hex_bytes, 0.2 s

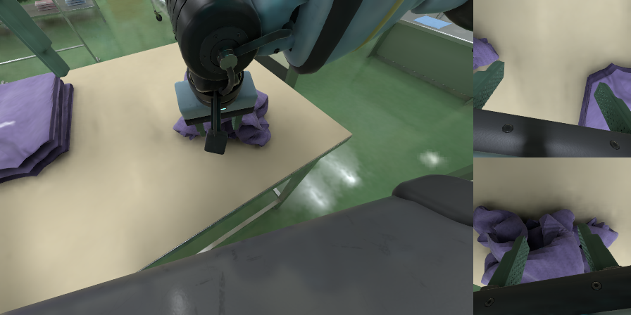R -38 255 236, -8 95 29, -96 0 -27, 60. L -279 106 185, 0 100 0, -97 0 -26, 110. Base. Head -15 58. Camera 1143, 0 85 53, 100 0 0

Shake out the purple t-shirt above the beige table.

7FA81089C8057387FD73B800800800800800800000800800800800800
